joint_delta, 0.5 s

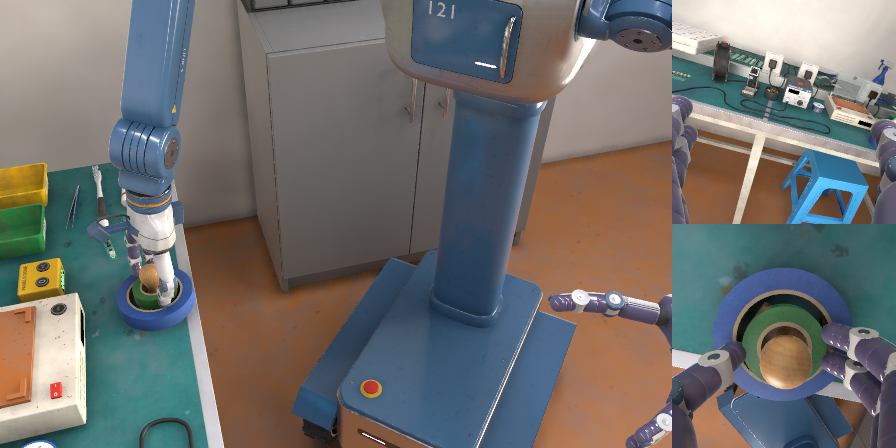R joints 124 10 97 154 22 -47, 564 -301 44, 9 -8 -99, -48 -88 3, 55, tips 0 -37 145, 12 35 146, -12 35 146. L joints 142 72 108 63 -43 -55, 575 307 228, 73 -68 -6, -66 -72 23, 126, tips 0 75 145, 12 -74 147, -12 -74 147. Torso joints 689. Camera 1066 280 759, -67 -37 -64, -48 88 0

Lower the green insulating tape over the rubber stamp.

R500500500501500499510t500494500i500506500m500506500 L500500500500501500500
